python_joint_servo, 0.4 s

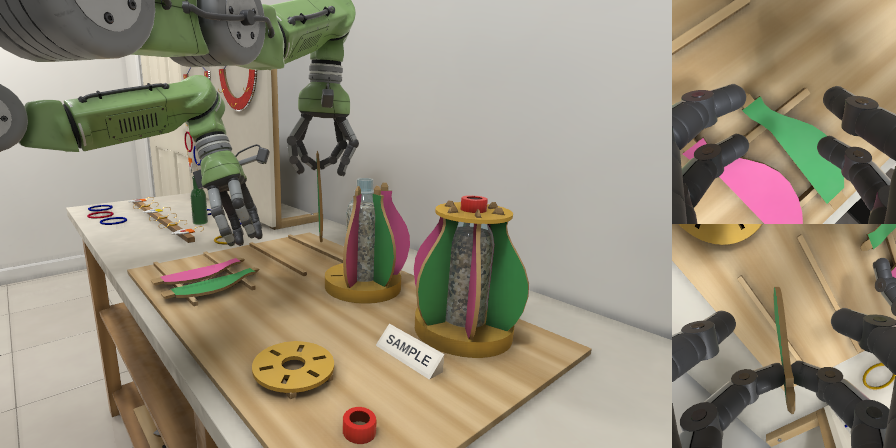R joints -17 32 48 26 132 137 7, 612 -17 954, -4 5 -100, -76 65 6, 59, tips 18 -38 147, 18 38 146, -18 10 143, -18 -6 141. L joints -8 -24 70 54 65 -116 96, 467 30 842, 2 -45 -89, -71 -64 31, 48, tips 19 32 146, 18 -32 147, -18 -32 146, -18 32 146. Torso joints 706. Base. Camera 35 -583 1066, 71 65 -27, 67 -74 1
right.servo_j([-0.299, 0.554, 0.844, 0.454, 2.308, 2.383, 0.129])
right.gripper.move(0.059)
right.move_thumb(0.018, -0.038, 0.147)
right.move_index(0.018, 0.038, 0.146)
right.move_middle(-0.018, 0.010, 0.143)
right.move_ring(-0.018, -0.006, 0.141)
left.servo_j([-0.146, -0.420, 1.226, 0.945, 1.133, -2.025, 1.673])
left.gripper.move(0.048)
left.move_thumb(0.019, 0.032, 0.146)
left.move_index(0.018, -0.032, 0.147)
left.move_middle(-0.018, -0.032, 0.146)
left.move_ring(-0.018, 0.032, 0.146)
torso.move(0.706)
base.move(0.000, 0.000, 0.000)

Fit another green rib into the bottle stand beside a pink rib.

right.servo_j([-0.260, 0.643, 0.836, 0.306, 2.319, 2.283, -0.469])
right.move_index(0.018, 0.037, 0.147)
right.move_middle(-0.018, -0.005, 0.136)
right.move_ring(-0.018, 0.007, 0.134)
left.servo_j([-0.405, -0.623, 1.421, 0.968, 0.841, -2.114, 2.370])
left.move_thumb(0.019, 0.031, 0.146)
torso.move(0.705)
